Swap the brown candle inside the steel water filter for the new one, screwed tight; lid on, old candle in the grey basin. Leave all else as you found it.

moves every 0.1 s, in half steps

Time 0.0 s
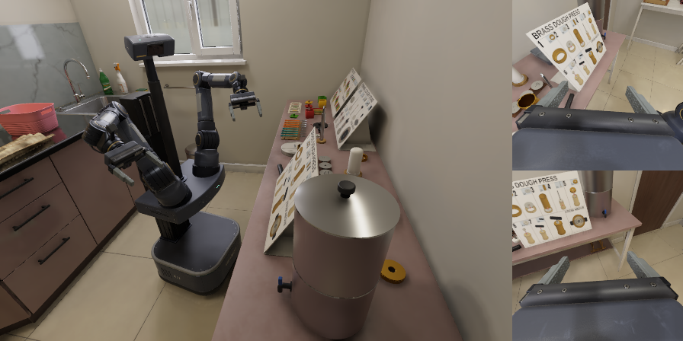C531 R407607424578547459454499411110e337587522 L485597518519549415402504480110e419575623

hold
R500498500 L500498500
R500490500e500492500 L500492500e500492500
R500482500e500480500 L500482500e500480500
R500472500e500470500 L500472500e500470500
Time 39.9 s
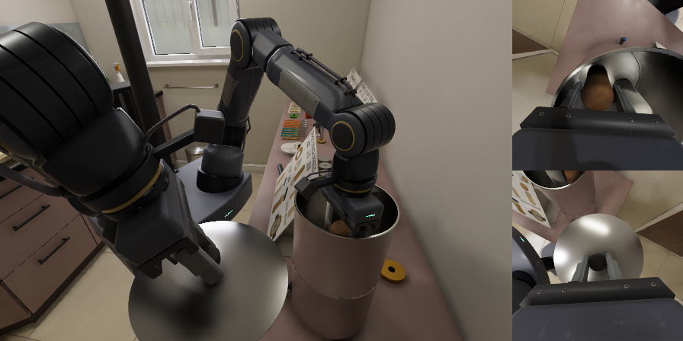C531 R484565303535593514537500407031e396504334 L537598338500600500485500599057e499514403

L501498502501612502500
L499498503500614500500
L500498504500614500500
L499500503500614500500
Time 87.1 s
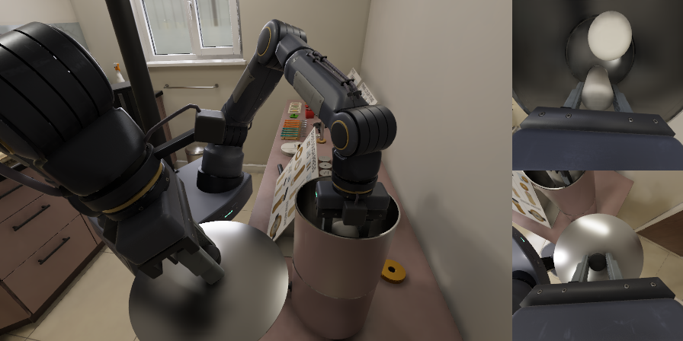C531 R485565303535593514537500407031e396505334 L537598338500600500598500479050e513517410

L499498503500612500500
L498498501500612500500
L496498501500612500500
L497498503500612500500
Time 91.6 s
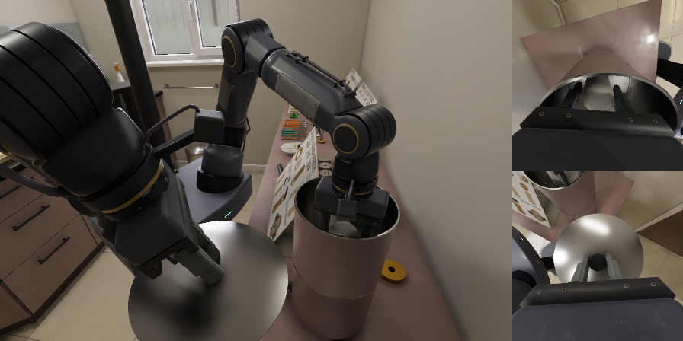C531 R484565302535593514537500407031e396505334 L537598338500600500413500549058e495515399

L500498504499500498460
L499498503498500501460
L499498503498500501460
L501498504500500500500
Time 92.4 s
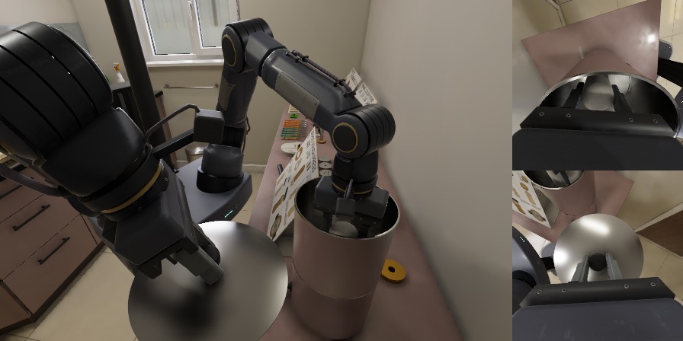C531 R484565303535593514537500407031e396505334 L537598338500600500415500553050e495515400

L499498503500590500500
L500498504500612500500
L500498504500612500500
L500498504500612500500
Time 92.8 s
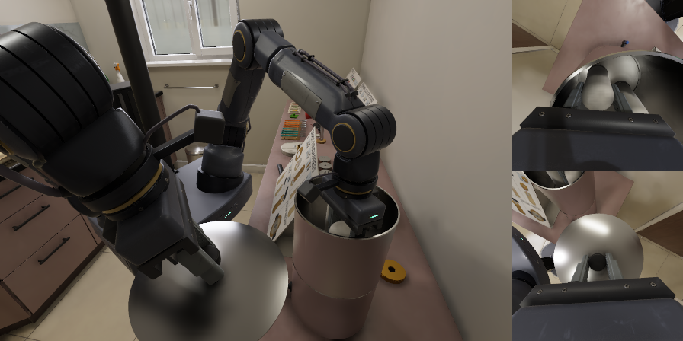C531 R484565302535593514537500407031e396505334 L537598338500600500479500598050e500515403

L500498504500614500500
L500498504500614500500
L500498504500614500500
L500498504500614500500
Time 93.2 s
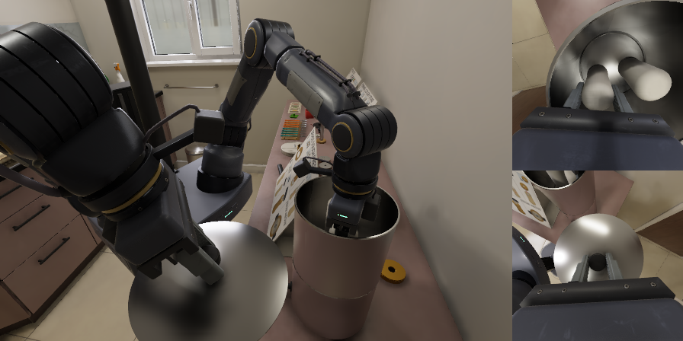C531 R484565302535593514537500407031e396505334 L537598338500600500558500581050e506515406

L500498504500614500500
L500498504500614500500
L500498504500614500500
L500498504500612500500
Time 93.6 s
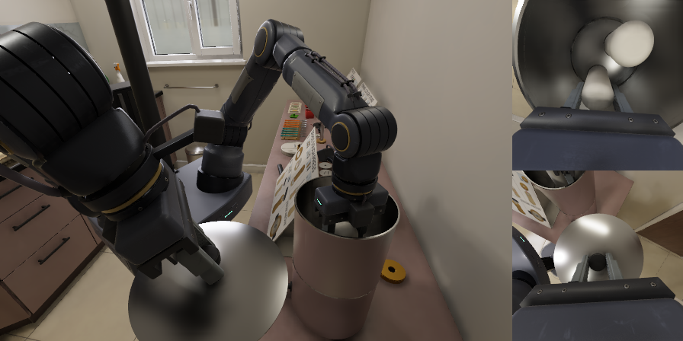C531 R484565302535593514537500407031e396505334 L537598338500600500599500512050e511517409

L500498504500614500500
L500498504500614500500
L501498504500616500500
L501498504500612500500
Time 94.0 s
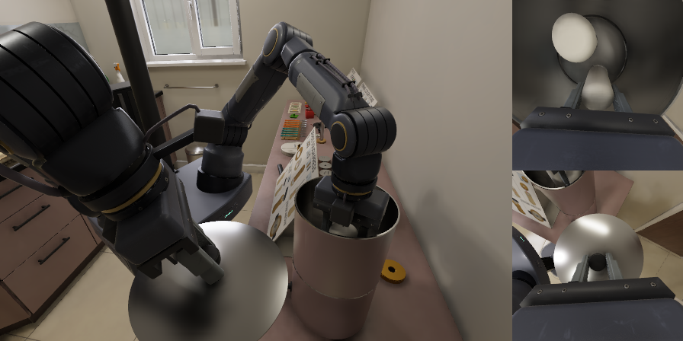C531 R484565303535593514537500407031e396505334 L537598338500600500575500434050e516519411

L501498504498614501500
L499498503498614501500
L499498503500614500500
L499498503500614500500
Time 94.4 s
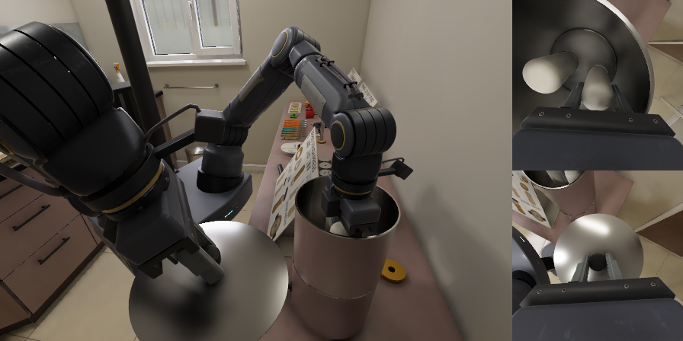C531 R485565303535593514537500407031e396505334 L537599338500600500502500400050e521521413

L499498503500614500500
L499498503500614500500
L499498503500606500500
L499498503500566500500
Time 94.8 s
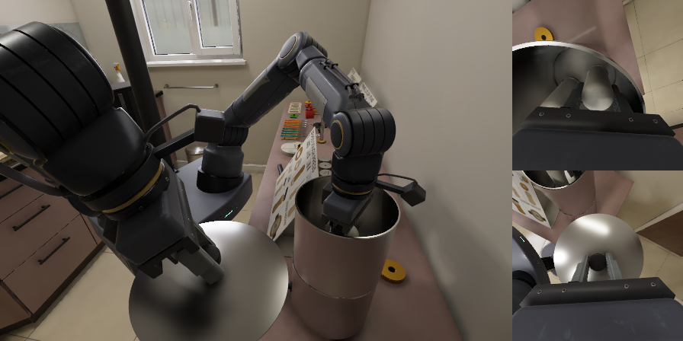C531 R485565303535593514537500407031e396505334 L537599338500600500431500428050e526524415

L498498501500524500500
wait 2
L498498501500500500510
L498498501500500500508
hold
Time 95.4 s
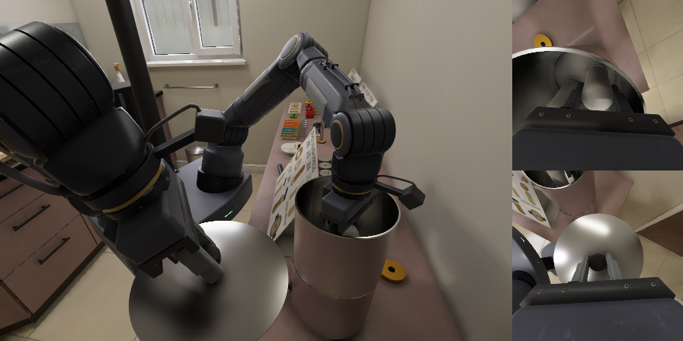C531 R485565303535593514537500407031e396505334 L537599338500600500428500431050e526525415

hold
hold
hold
L500500504500478500500
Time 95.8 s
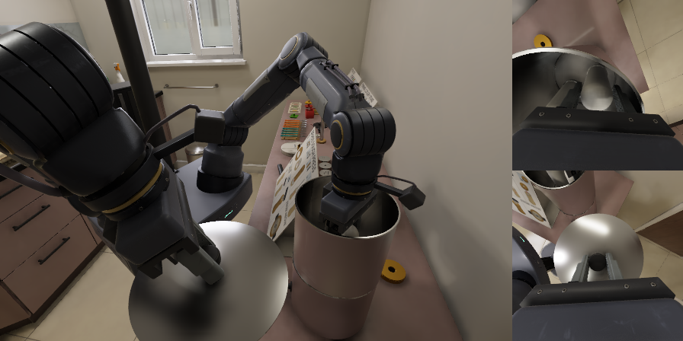C531 R485565303535593514537500407031e396505334 L537599338500600500429500430058e526525414

L500500504500436500500
L499498503500406500500
L498496501498396501500
L499498503498396501500
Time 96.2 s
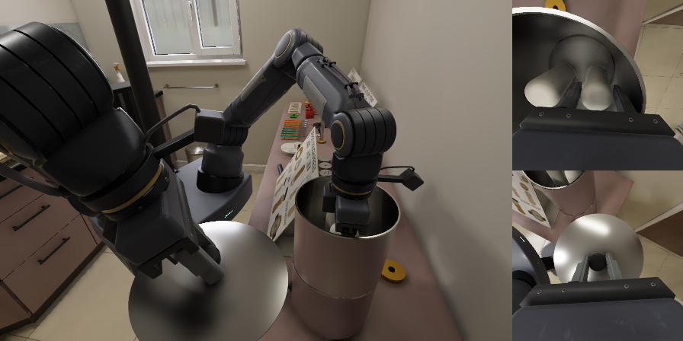C531 R484565303535593514537500407031e396505334 L537598338500600500488500401058e523523414

L500498504500396500500
L499498503500398500500
L499498503500394500500
L499498503500394500500
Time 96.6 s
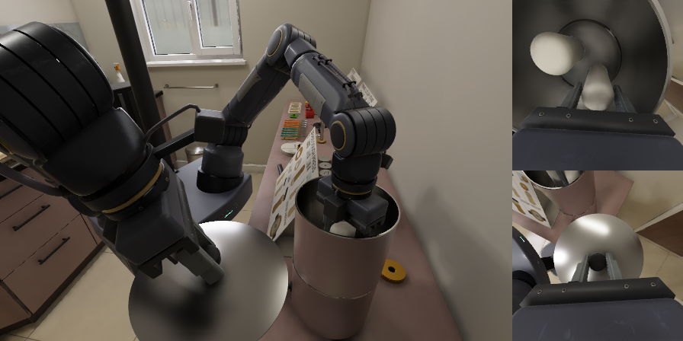C531 R484565303535593514537500407031e396505334 L537599338500600500560500420058e519520412

L499498503500396500500
L499498503500398500500
L499498503500398500500
L501498502500398500500
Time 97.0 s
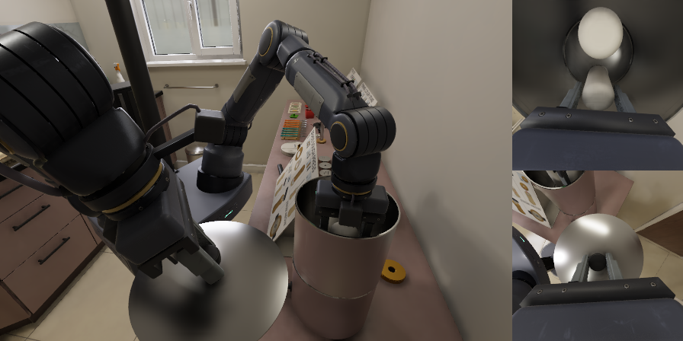C531 R485565303535593514537500407031e396505334 L537598338500600500597500475058e514518410

L501500502500398500500
L499500503500396500500
L499498503500396500500
L499498503500396500500
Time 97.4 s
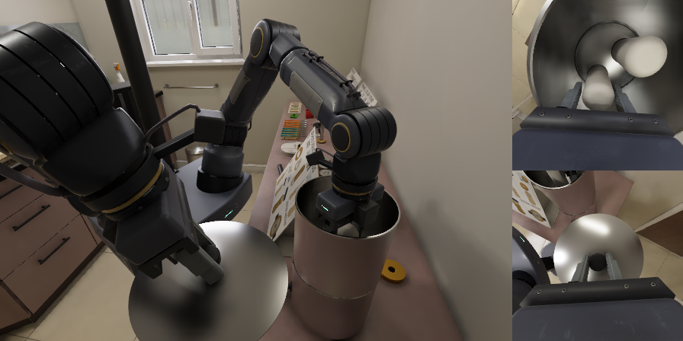C531 R485565303535593514537500407031e396505334 L537599338500600500587500549058e509516408

L499498503500398500500
L499498503500396500500
L500500504500398500500
L500500504500396500500
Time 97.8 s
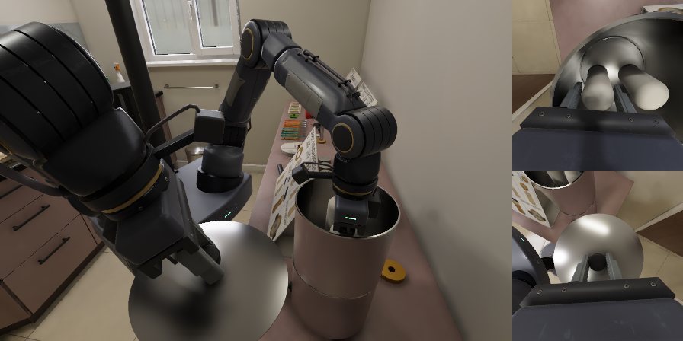C531 R484565303535593514537500407031e396505334 L537599338500600501520499598058e504515405

L499500503500396500500
L499498503499396498500
L499498503499396498500
L499498503498420501500
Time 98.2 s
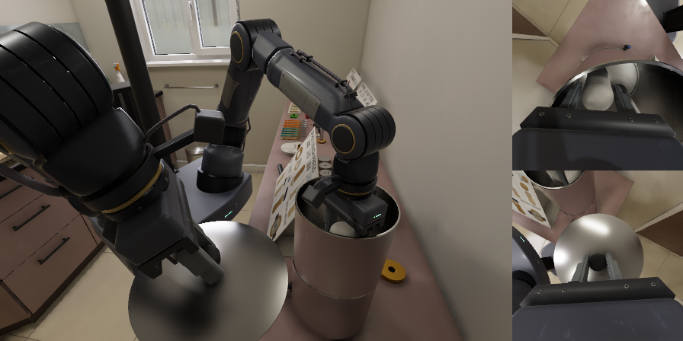C531 R484565303535593514537500407031e396505334 L537599338500600500448500585058e499515402

L499498503498460501500
hold
hold
L501498502500502500460
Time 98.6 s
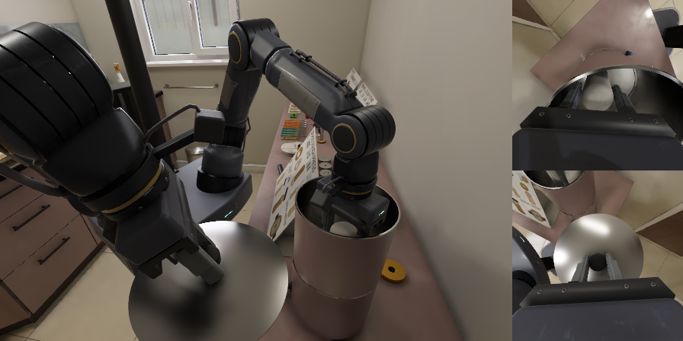C531 R484565303535593514537500407031e396505334 L537598338500600500440500580058e498515402

L501498502500500500460
L500500504500500500460
hold
L499500503500500500490
L499500503500500500490
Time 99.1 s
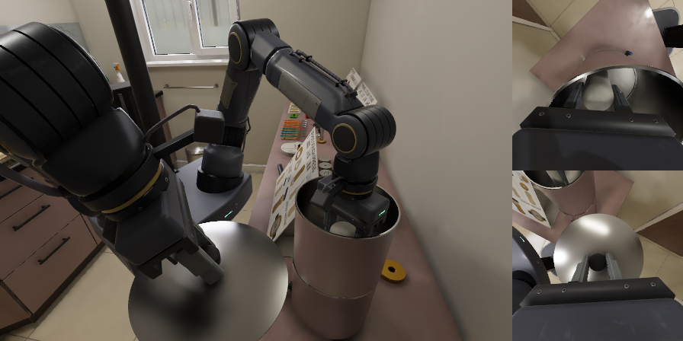C531 R484565302535593514537500407031e396505334 L537598338500600500440500580051e498515402

L499500503500524500490
L499500503500568500500
L499500503500600500500
L499502503500612500500
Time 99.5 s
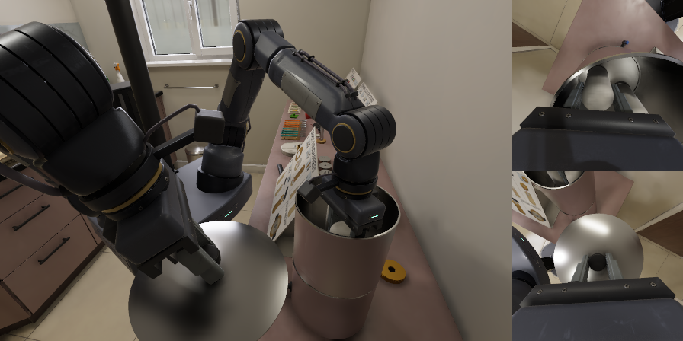C531 R484565303535593514537500407031e396505334 L537598338500600500477500597051e501515403

L499502503500610500500
L501504502500612500500
L501504502500612500500
L501504502500612500500
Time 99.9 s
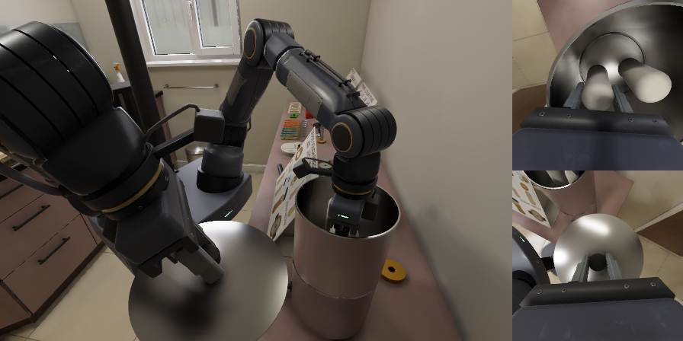C531 R484565303535593514537500407031e396505334 L537599338500600500556500583051e507516406

L501506502500610500500
L498506501500612500500
L498508501500612500500
L498508501500612500500
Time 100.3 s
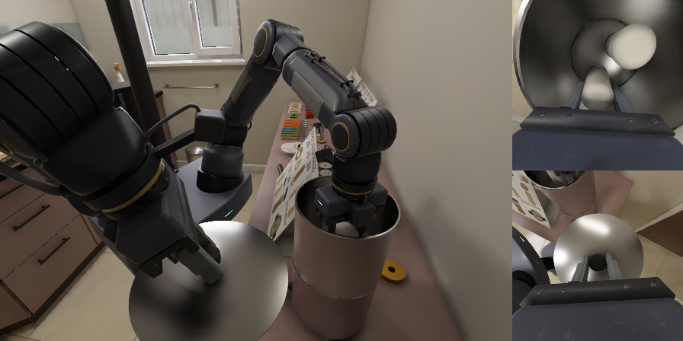C531 R485565303535593514537500407031e396505334 L537599338500600500599500517051e512517409

L498510501500610500500
L498510501500610500500
L498512501500610500500
L498512501500612500500
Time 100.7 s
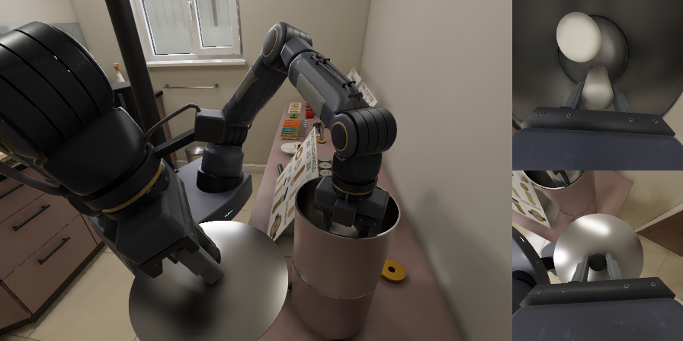C531 R485565303535593514537500407031e396505334 L537599338500600500580500440051e517519411

L498514501500612500500
L496514501500612500500
L496514501500612500500
L496516501500610500500
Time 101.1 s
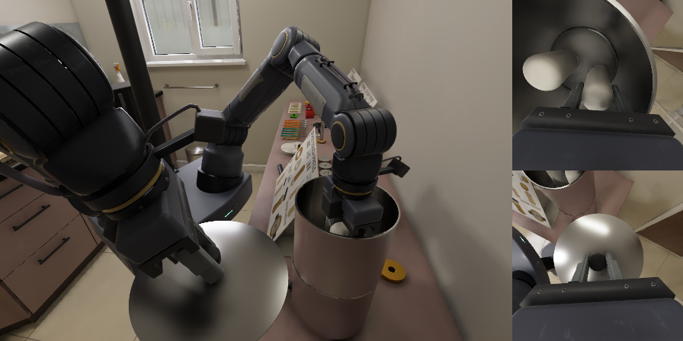C531 R485565303535593514537500407031e396505334 L538599338500600500511500401051e522522413

L496516501500602500500
L496516501500586500500
L496516501500570500500
L497516503500556500500
